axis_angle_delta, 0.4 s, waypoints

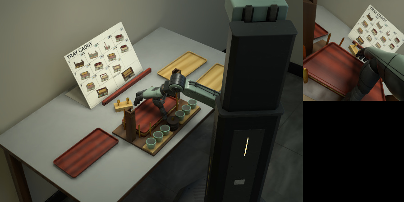R 175 385 50, 0 5 -100, 64 76 4, 115, tips 18 -31 137, 28 143 138, 5 142 139, -16 142 135. Base. Camera -1461 467 1524, 76 -4 -65, -6 -100 0

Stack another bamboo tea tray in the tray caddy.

position: 2.6 -0.2 6.7; rotation: 0.27 -0.06 -0.96 0.5; thumb: 0.1 -0.3 -0.2; index: 0.0 0.3 -0.3; middle: 0.0 0.4 -0.3; ring: 0.0 0.4 -0.3
base: 0.0 0.0 0.0
